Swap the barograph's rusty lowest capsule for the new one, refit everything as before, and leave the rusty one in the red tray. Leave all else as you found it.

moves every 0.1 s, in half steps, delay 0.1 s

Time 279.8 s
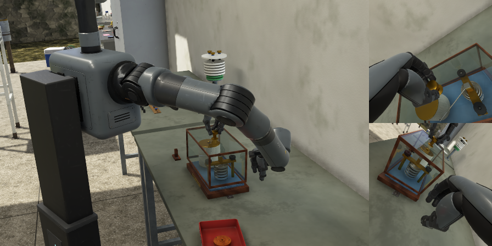C520 R558676602497599516482484597031t517523624i526571625m506571624r487540567e526582512 L522654659501600500410500456019t518472623i525436625m506437625r486442621e420612694

hold
hold
L500502497500502500500t502475492m500509496
L500506497500504500500
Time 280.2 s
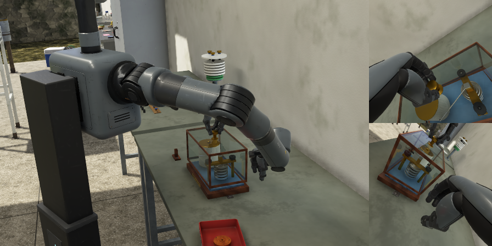C520 R558676602497599516482484597031t517523624i526571625m506571624r487540567e526582512 L522654659501600500410500456019t518472623i525436625m506437625r486442621e420612694

L500506497
L500504500
L499504499
L499504499
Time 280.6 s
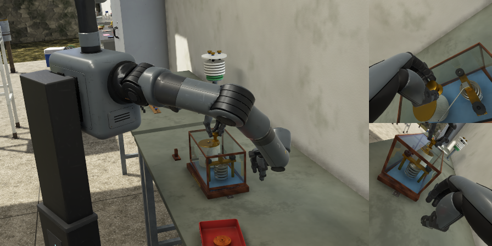C520 R558676602497599516482484597031t517523624i526571625m506571624r487540567e526582512 L522656659501600500409500457019t516472624i525436625m506437625r486442621e420613693

L499504499
hold
hold
L499492501
L499482501
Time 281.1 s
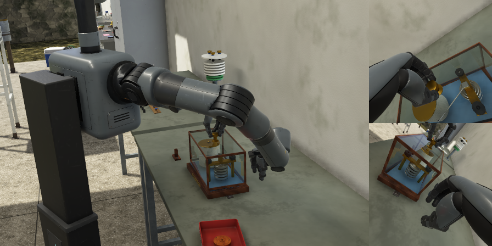C520 R558676602497599516482484597031t517523624i526571625m506571624r487540567e526582512 L522656659501600500410500457019t516472624i525436625m506437625r486442621e420613693

L500482500
hold
hold
L499492499
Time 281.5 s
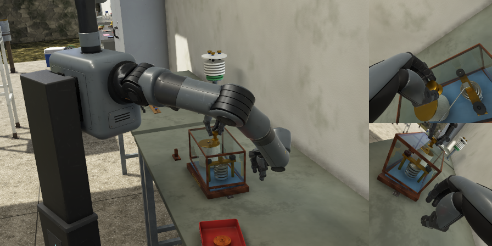C520 R558676602497599516482484597031t517523624i526571625m506571624r487540567e526582512 L522655659500600500410500457019t516472624i525436625m506437625r486442621e420612694

hold
hold
L499498499500494500500
L497500500500490500500
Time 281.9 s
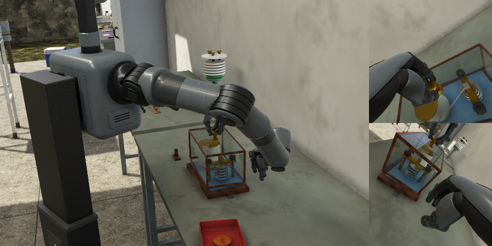C520 R558676602497599516482484597031t517523624i526571625m506571624r487540567e526582512 L522655659500600500410500457019t516472624i525436625m506437625r486442621e420612694

L499502499500492500500
L499502499
L499504499
L499504501
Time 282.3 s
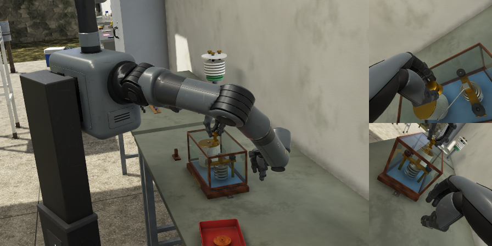C520 R558676602497599516482484597031t517523624i526571625m506571624r487540567e526582512 L522656659500600500412500453019t516472624i525436625m506437625r486442621e421613692

hold
L499496499
hold
hold
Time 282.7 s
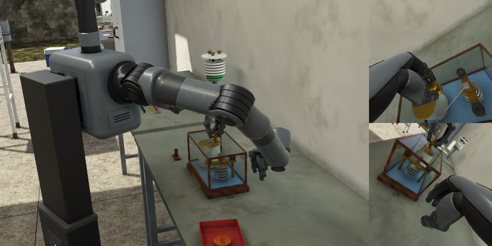C520 R558676602497599516482484597031t517523624i526571625m506571624r487540567e526582512 L522657659500600499412500453019t516472624i525436625m506437625r486442621e420614692

L499498499
L499502499t505475491i499516494
L497502500
hold
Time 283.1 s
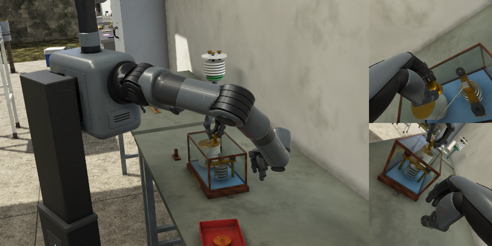C520 R558676602497599516482484597031t517523624i526571625m506571624r487540567e526582512 L522658659500600499412500453019t516472624i525436625m506437625r486442621e420614692

L500496500
L500496500
R499496499t500497500i500503500m500502500 L500500500t503481494i499512496m500507497
R498480496t500492500i501508500m500508500 Lt501493499i500504499m500502499
R498460487t500487500i501513500m500513500 L499498499t501500500i500499500m500499500r500499500
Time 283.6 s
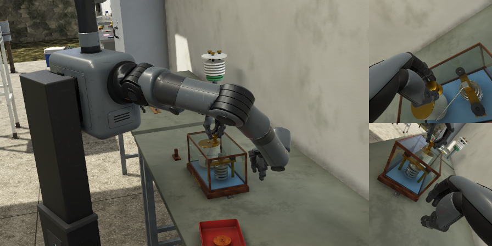C520 R558675602497599516482484597034t517522624i526572625m506572624r487540567e526582512 L522658659501600500412500453020t516473624i525436625m506437624r486442621e420614692

R499440477t500483500i502516500m500517500 Lt500501500i500498500m500498500r500498500
R497430470t500486500i501513500m500513500 Lt500501500i500498500m500498500r500497500
R497440470m500508500 Lt500502500i500498500m500498500r500497500
R497460476 L500496500t500505500i501495500m500495500r499493500
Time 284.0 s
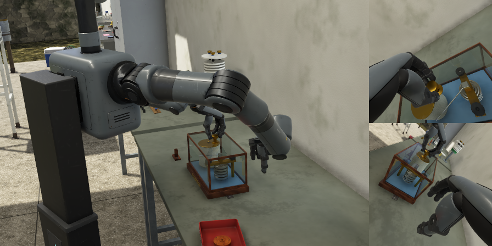C520 R558662597498599516482484597069t517504624i527590625m506590625r487540567e523572508 L522658659500600500412500453025t516475624i525434625m506434625r486440620e420614692

R498480487 L500480500t501509500i501490500m500490500r499485500e505488507
R500494497 L497460500t501513500i501486500m500486500r499485501e503482511
L485452502t500515500i502484500m500483500r499483501e495482514
L469448504t500515500i501485500m500484500r498483500
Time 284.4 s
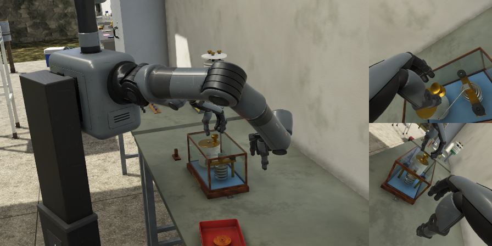C520 R557658594497599516482484597073t517502624i528591625m506591624r487540567e521566506 L521652659501600500412500453047t517485624i526422625m506422625r485425621e421612693

L439448504r499486500
L414452508
L403464509
L404476507
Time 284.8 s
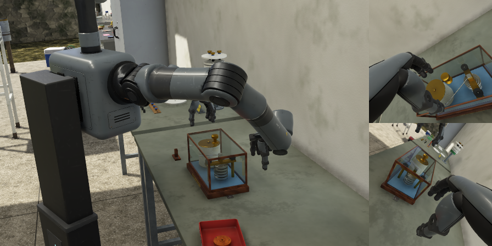C520 R557658594497599516482484597073t516502624i528591625m506591624r487540567e521567506 L507641660501600500412501453072t517498624i528409625m506409625r484409621e412610698

L427494506
L452510502
L477510501
hold
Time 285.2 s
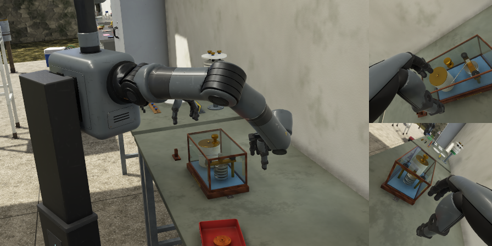C520 R557658594497599516482484597073t516502624i528591625m506591624r487540567e521567506 L492641661501600500412501453073t517498624i528409625m506409625r483409621e398609701

hold
hold
hold
hold
L500502500e500494503
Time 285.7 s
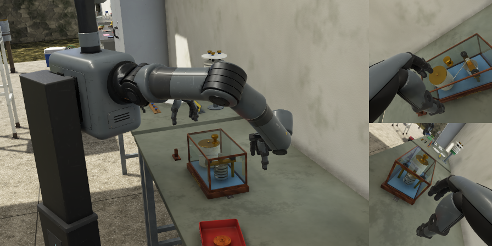C520 R557658594497599516482484597073t516502624i528591625m506591624r487540567e521567506 L492641661500600500412500453073t517498624i528409625m506409625r483409621e397609701

L501502501
hold
hold
hold
